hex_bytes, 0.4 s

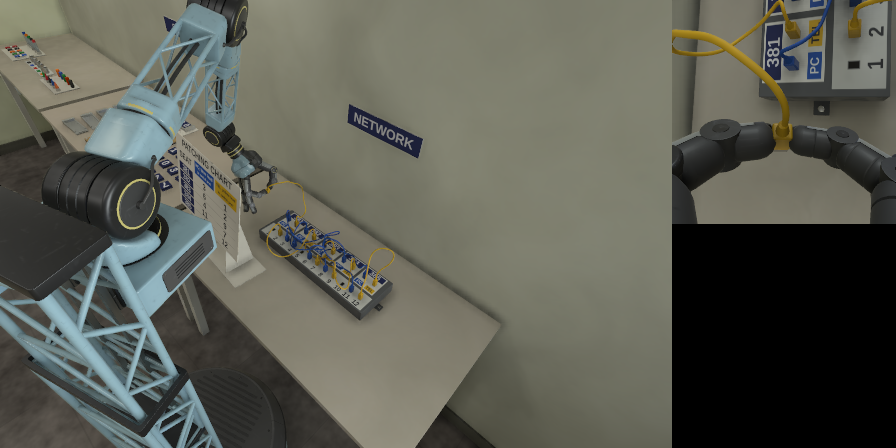R -205 892 1110, 56 82 -12, -65 35 -68, 8, tips 0 -18 157, 30 95 176, 0 13 159, -30 103 173. Base. Camera 1050, 4 69 73, 100 -6 0

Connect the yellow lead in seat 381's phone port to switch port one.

A4A9668E85A7BEB629FFF800800800800800800800800800800800800800800800
